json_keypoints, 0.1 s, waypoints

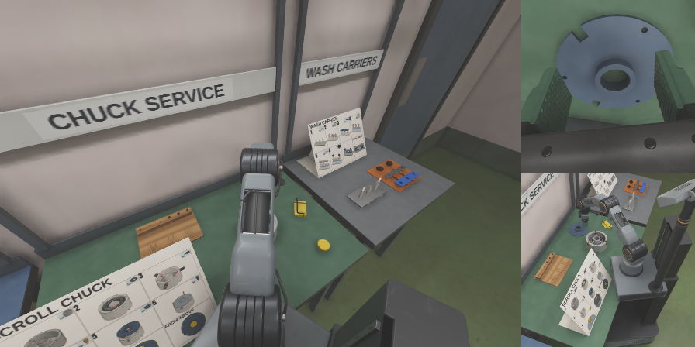R 320 -506 84, 0 0 -100, 2 100 0, 76. Base. Head -59 41. Camera -17 94 765, 39 -65 -65, -86 -51 0
{"arm": {"points": [320.7, -506.0, 204.3, 319.3, -553.9, 84.3, 321.4, -457.8, 84.4]}, "base": [0.0, 0.0, 0.000], "head": [-1.035, 0.713]}

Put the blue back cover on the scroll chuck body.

{"arm": {"points": [339.6, -507.2, 190.5, 338.2, -555.2, 70.5, 340.3, -459.1, 70.5]}, "base": [0.8, 0.0, 0.000], "head": [-1.031, 0.713]}
